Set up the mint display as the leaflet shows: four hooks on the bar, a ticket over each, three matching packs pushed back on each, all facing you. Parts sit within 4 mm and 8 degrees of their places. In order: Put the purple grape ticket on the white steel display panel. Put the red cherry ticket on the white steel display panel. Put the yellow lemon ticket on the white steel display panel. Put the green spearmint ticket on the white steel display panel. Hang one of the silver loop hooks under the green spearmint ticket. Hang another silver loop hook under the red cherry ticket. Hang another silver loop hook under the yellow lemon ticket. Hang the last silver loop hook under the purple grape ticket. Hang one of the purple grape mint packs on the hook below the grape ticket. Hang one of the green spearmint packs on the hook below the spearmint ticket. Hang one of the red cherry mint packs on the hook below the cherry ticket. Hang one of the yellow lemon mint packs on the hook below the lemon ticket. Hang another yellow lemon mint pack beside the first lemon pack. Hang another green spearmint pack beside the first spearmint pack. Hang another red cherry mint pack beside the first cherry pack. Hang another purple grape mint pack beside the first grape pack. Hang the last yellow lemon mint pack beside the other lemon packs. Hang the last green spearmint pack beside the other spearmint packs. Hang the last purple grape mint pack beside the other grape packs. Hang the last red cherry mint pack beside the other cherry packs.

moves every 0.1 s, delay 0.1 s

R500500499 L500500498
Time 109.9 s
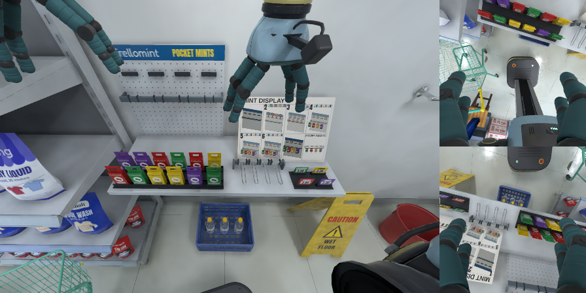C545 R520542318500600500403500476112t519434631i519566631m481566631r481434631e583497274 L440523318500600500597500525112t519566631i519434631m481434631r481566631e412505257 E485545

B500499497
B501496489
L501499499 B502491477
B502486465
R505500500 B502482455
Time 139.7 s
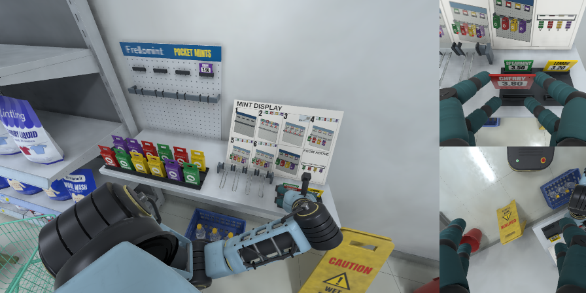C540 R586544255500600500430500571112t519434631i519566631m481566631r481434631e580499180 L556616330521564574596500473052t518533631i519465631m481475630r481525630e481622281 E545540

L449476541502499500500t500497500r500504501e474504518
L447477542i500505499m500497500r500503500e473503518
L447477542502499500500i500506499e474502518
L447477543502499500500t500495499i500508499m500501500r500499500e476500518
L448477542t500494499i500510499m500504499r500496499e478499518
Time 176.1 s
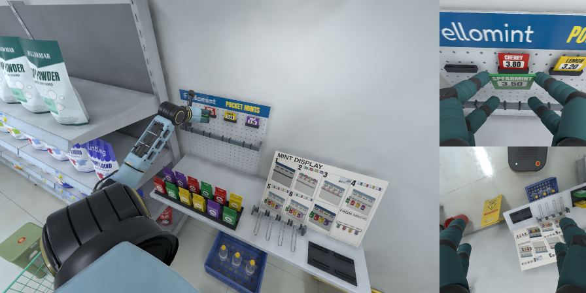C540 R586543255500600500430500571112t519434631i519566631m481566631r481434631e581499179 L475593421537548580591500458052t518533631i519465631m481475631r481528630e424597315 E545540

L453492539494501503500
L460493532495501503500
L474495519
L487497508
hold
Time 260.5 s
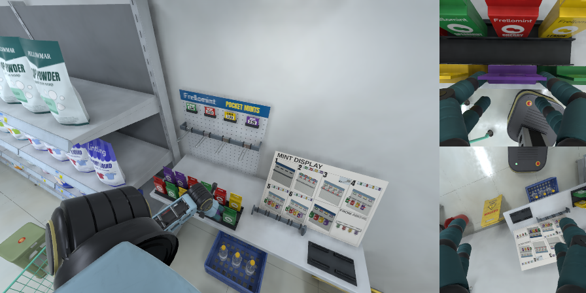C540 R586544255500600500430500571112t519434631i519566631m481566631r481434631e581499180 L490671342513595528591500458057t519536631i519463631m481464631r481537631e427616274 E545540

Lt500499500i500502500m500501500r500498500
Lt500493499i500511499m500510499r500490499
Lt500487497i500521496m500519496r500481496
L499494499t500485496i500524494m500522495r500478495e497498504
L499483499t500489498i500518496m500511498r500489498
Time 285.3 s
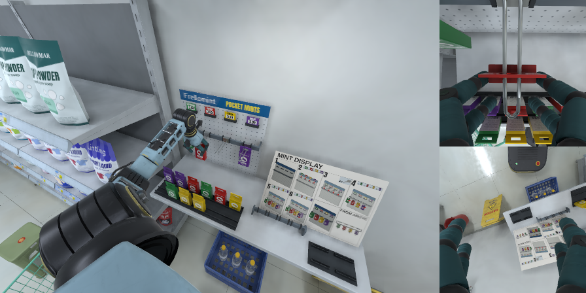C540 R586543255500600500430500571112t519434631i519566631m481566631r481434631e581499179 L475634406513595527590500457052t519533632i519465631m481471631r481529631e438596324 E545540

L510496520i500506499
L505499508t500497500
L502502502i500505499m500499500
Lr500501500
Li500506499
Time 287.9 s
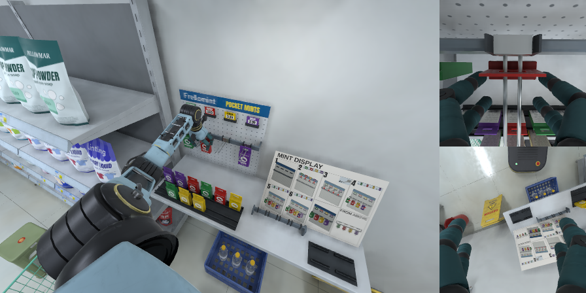C540 R586543255500600500430500571112t519434631i519566631m481566631r481434631e580499179 L478634413513595528590500457063t519539631i519460631m481462631r481537631e442594328 E545540

hold
hold
L497498493
L493497485
L488496472
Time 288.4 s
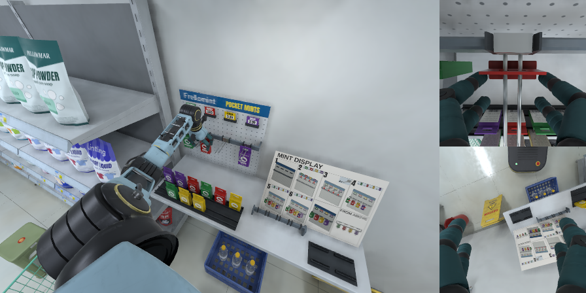C540 R586543255500600500430500571112t519434631i519566631m481566631r481434631e580499179 L477633412513595528590500457062t519539631i519461631m481462631r481538631e440595326 E545540

L482497460
L478499450
L476501444
L478505440
L484511439e473516452
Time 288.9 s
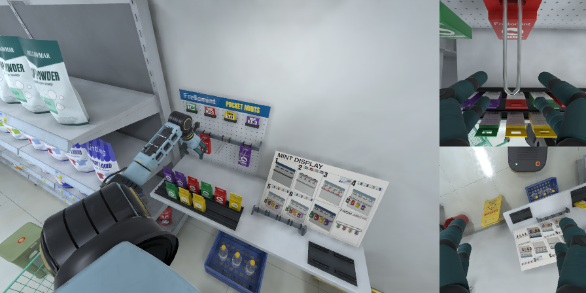C540 R586543255500600500430500571112t519434631i519566631m481566631r481434631e581499179 L469633393514595529590500457062t519539631i519461631m481462631r481538631e426602312 E545540

L492518439
L499524440
L504529441
L506530442
L507531442
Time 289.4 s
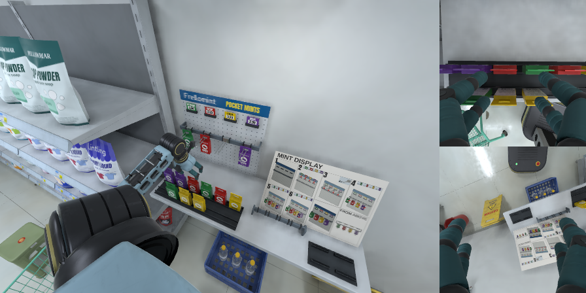C540 R586543255500600500430500571112t519434631i519566631m481566631r481434631e581499179 L468644368513595529590500457062t519539631i519461631m481462631r481538631e419609290 E545540

L507530442
L506528446e493500453
L505524453e494497460
L504518466
L502510480
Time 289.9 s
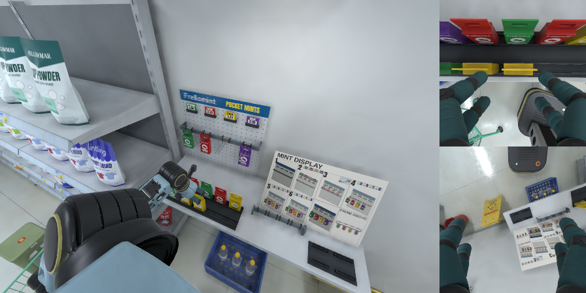C540 R586543255500600500430500571112t519434631i519566631m481566631r481434631e581499180 L470655348513595529590500457062t519539631i519461631m481462631r481538631e417609272 E545540

hold
hold
hold
hold
hold
hold
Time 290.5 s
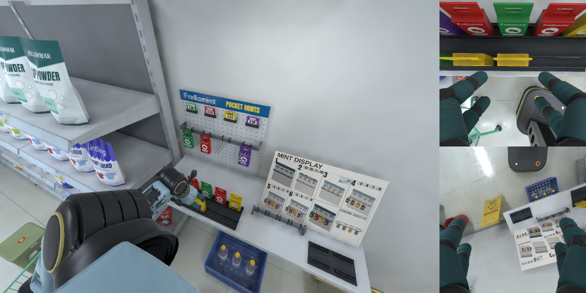C540 R586543255500600500430500571112t519434631i519566631m481566631r481434631e581499180 L470656346513595528590500457062t519539631i519461631m481462631r481538631e417609270 E545540

hold
L500500500
hold
hold
L499500499
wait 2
L501508502
L503518505
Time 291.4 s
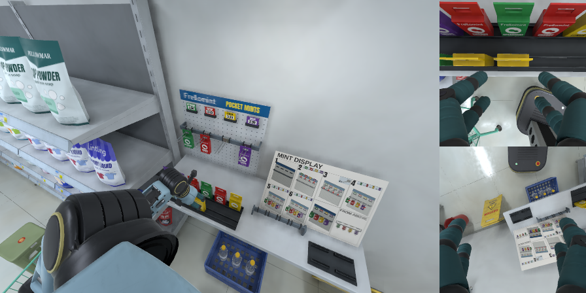C540 R586543255500600500430500571112t519434631i519566631m481566631r481434631e581499180 L470656346513595528590500457062t519539631i519461631m481462631r481538631e417609270 E545540

L504526507
L504529508
L504530508
L504527508
L503519504
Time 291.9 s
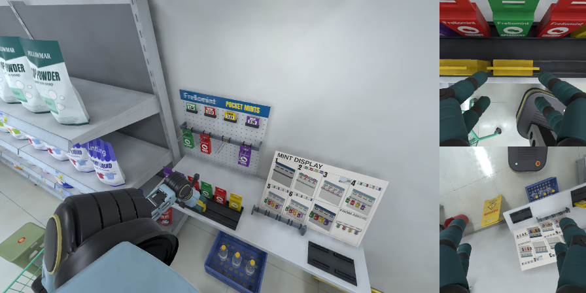C540 R586543255500600500430500571112t519434631i519566631m481566631r481434631e581499180 L472667349513595528590500457062t519539631i519461631m481462631r481538631e421612272 E545540

hold
hold
L499500499
hold
hold
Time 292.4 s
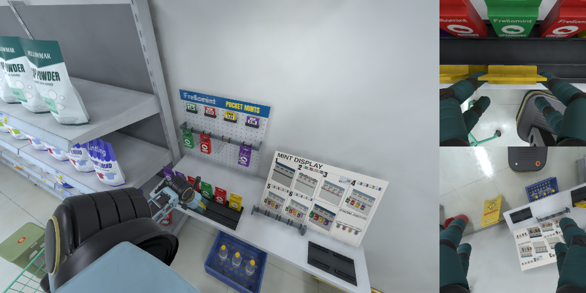C540 R586543255500600500430500571112t519434631i519566631m481566631r481434631e581499180 L473671350513595528590500457062t519539631i519461631m481462631r481538631e422613273 E545540

Lt500495500i500505500m500505501r500495501
hold
Lt500495500m500505500r500495500
Lt500499500i500501500m500501500r500499500
Lt500492499i500512498m500511498r500489498
Lt500486497i500522495m500521495r500479495
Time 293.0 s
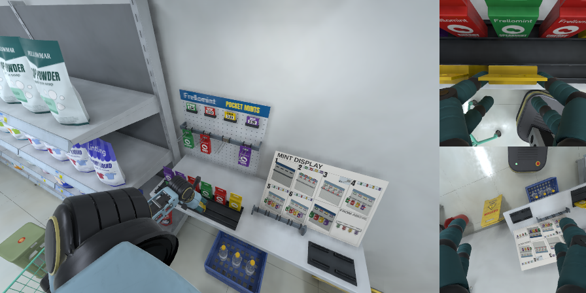C540 R586543255500600500430500571112t519434631i519566631m481566631r481434631e581499180 L473671350513595528590500457053t519534631i519465631m481467631r481532631e422613273 E545540

L500494499t500483496i500526493m500524493r500476493e497497502
L500484499t500488498i500520496m500512497r500488497e495496503
L500469499i500518497m500502500r500498500e493495504
L499456499t500492499i500514498m500493503r500507503e493495506
L499445499t500493499i500511498m500490503r500509503e493495509
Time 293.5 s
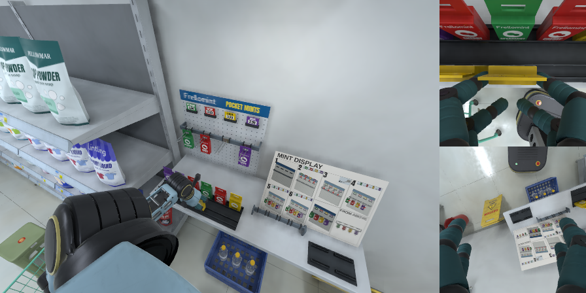C540 R586544255500600500430500571112t519434631i519566631m481566631r481434631e581499179 L473663350513595528590500457050t519533631i519466631m481485628r481515628e420611273 E545540

L500437499t500495500i500509499m500490503r500510503e494495513
L502435502t500496500i500507499m500492502r500508502e498497522
L506436507i500506499m500494501r500506501e502499532
L513447519t500496500m500495501r500505501e509500546
L523465534i500505500e517499557
